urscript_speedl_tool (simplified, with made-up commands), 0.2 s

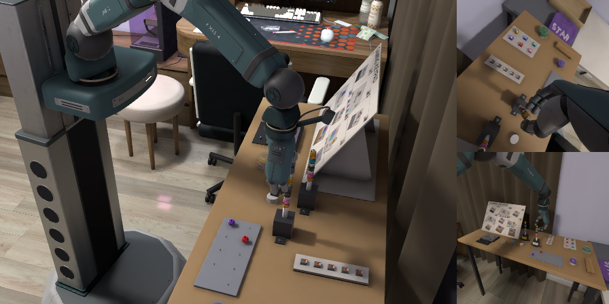R 137 660 825, 27 80 54, -36 60 -72, 23, tips 15 28 124, 24 65 126, 6 66 125. Camera 828, 1 58 81, 100 -1 0

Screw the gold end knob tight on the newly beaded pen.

speedl(in_tool([0.010, -0.002, 0.001, -0.01, -1.13, -1.48]), a=5)
rq_move(195)
set_thumb([0.000, 0.000, 0.000])
set_index([0.000, 0.000, 0.000])
set_middle([0.000, 0.000, 0.000])
